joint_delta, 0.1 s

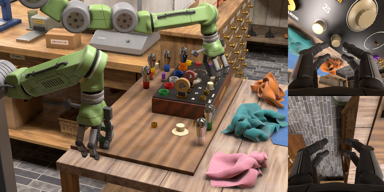R joints -2 -16 93 37 118 150 30, 503 -179 152, 0 0 -100, 0 100 0, 40, tips 18 -28 146, 18 28 146, -18 28 146, -18 -28 146. L joints 30 54 21 22 28 -99 -44, 665 542 124, 19 16 -97, -71 71 -2, 33, tips 19 24 147, 18 -25 146, -18 -23 147, -18 24 146. Torso joints 744. Base. Camera 1036 -1121 821, -34 84 -43, 93 38 0

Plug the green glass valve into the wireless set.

R500500500500500500500501t500500500i500500500m500500500r500500500 L491480539508541452440505t500505500i500496500m500495500r500505500 B500500500
